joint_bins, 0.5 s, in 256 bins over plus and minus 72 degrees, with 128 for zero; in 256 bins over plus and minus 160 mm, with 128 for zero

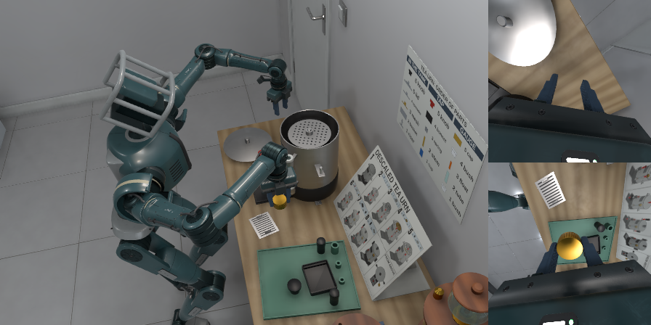R joints 117 40 -103 94 -70 94 -51, 474 -187 258, 1 -1 -100, 97 23 1, 44. L joints 108 63 -113 85 98 -83 -21, 489 417 132, 1 0 -100, 65 76 1, 44. Torso joints 334. Base. Camera 518 -1146 1432, -10 69 -71, 99 2 -11

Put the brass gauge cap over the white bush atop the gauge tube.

128 91 139 92 133 138 87 79 128 128 128 128 128 128 128 103 128 128 128 128
